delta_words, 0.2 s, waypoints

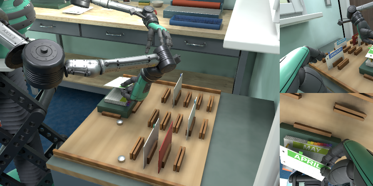R -57 470 819, -76 25 60, 10 96 -27, 0, tips 15 40 123, 23 52 125, 6 52 124, -10 43 56, -22 42 51. L 64 443 1108, -11 78 -62, -59 45 67, 96, tips 15 12 123, 21 -106 124, 4 -106 125, -13 -107 122, -28 -104 102. Base. Camera 580, 0 52 86, 100 0 0

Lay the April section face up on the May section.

R down 5 open 1t501518492i498490496m500491495r500499500l501500500 L right 0
